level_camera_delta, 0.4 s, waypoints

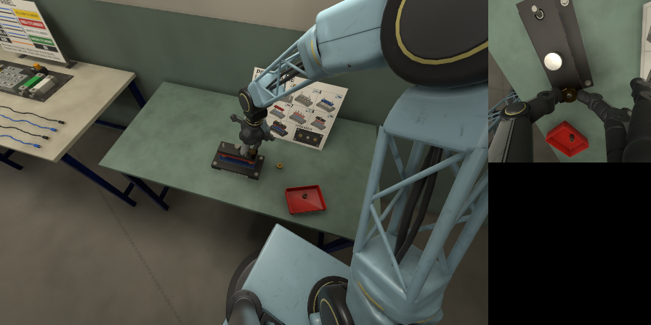R 34 679 462, 0 100 0, 62 0 78, 22, tips 0 -25 175, 30 107 170, 0 21 178, -30 106 172. Camera 821, 0 86 51, 100 0 0

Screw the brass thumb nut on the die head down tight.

R500500500500561500502t500499500i500503498m500501500r500503498
